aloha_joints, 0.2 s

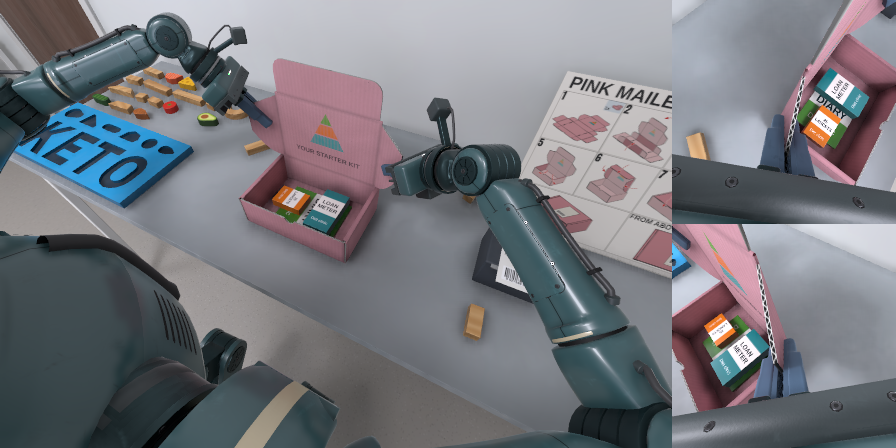R joints 71 58 -66 105 97 -50 -17, 535 -147 914, 41 68 -61, 85 -53 -1, 2. L joints 83 49 -72 95 100 -67 -20, 543 138 928, 27 -58 -77, -90 -44 2, 3. Torso joints 262. Base. Camera 114 -257 1303, 53 29 -80, 46 -89 -1
[1.457, 0.855, -1.250, 1.660, 1.754, -1.163, -0.344, 0.02, 1.246, 1.006, -1.147, 1.833, 1.697, -0.868, -0.305, 0.02, 0.262, 0.000, 0.000, 0.000]

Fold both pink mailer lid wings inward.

[1.481, 0.859, -1.285, 1.737, 1.614, -1.119, -0.087, 0.00, 1.276, 1.009, -1.192, 1.921, 1.453, -0.828, 0.020, 0.00, 0.262, 0.000, 0.000, 0.000]
